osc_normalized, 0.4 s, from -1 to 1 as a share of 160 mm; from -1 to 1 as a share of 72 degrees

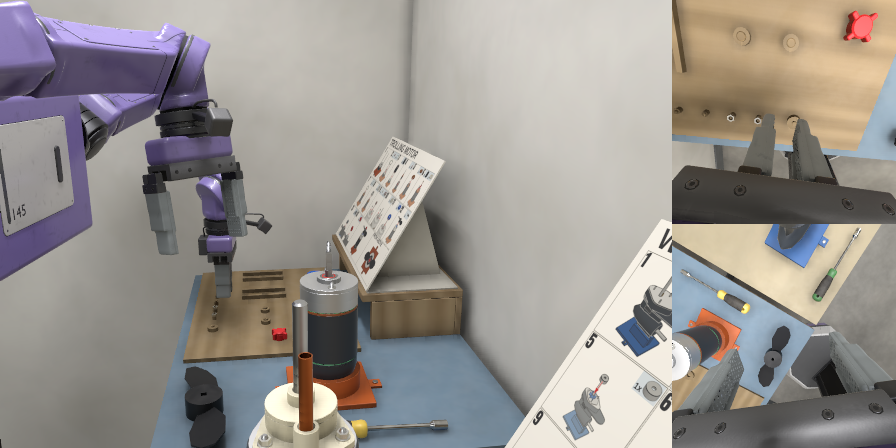R 413 -146 335, 13 -11 -98, -63 -77 0, 94. L 331 287 92, 0 -1 -100, 11 -99 1, 22. Base. Camera 598 -827 535, -3 97 -26, 100 3 0

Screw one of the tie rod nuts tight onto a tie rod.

[0.000, 0.000, 0.000, 0.000, 0.000, 0.000, -1.00, -0.107, 0.103, -0.119, -0.001, 0.001, 0.041, 0.52, 0.000, 0.000, 0.000]
